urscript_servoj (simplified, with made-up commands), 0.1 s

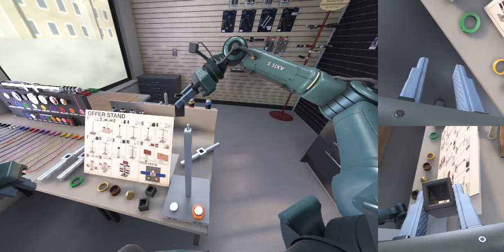R joints 106 59 -84 101 -55 65 -29, 485 -154 361, 23 71 -67, 95 -32 0, 32. L joints 94 70 -96 107 -103 73 45, 497 355 153, 33 3 -94, 11 -99 1, 34. Torso joints 359. Base. Head -22 34. Camera 111 -33 525, 77 -32 -56, -38 -92 0
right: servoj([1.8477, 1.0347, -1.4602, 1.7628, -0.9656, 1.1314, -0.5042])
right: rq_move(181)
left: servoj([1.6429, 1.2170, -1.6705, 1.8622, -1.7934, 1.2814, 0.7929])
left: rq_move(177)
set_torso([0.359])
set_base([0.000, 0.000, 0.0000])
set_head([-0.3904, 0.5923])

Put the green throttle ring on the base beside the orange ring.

right: servoj([1.8486, 1.0358, -1.4596, 1.7642, -0.9651, 1.1320, -0.5036])
right: rq_move(255)
left: servoj([1.6433, 1.2193, -1.6703, 1.8659, -1.7950, 1.2808, 0.7944])
set_base([0.014, 0.019, -0.0707])
